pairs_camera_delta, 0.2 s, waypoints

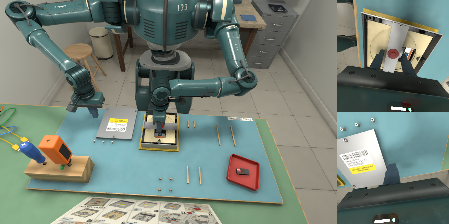R -322 13 753, -4 65 76, -100 -5 0, 0. L -37 55 732, -5 64 76, -4 76 -65, 46. Base. Camera 662, 4 -64 -77

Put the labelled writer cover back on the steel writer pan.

R: grip=+1 | L: position x=+0 y=-5 z=-7 | base forward=+0 left=+0 turn_left=+0.0
